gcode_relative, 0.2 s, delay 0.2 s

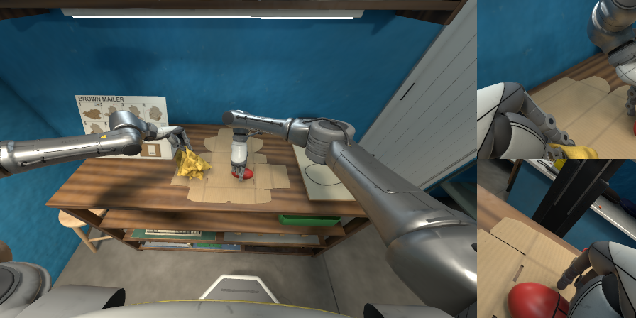R 589 12 846, 0 0 -100, -100 10 0, 50, tips 11 6 134, 16 97 135, 7 47 80, -11 43 71. L 605 241 961, -8 -40 -91, -93 36 -7, 0, tips 18 -47 134, 30 -55 136, 6 -52 136, -11 -49 130. Base. Head 3 47. Camera 136 6 1429, 67 3 -74, 5 -100 0

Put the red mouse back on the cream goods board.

T1 G91 G1 X0.0 Y0.0 Z0.0 A0.0 B0.0 C0.0 S43.7
T1 M100 (thumb) 1.3 5.5 0.1
T1 M100 (index) 0.1 -4.6 0.4
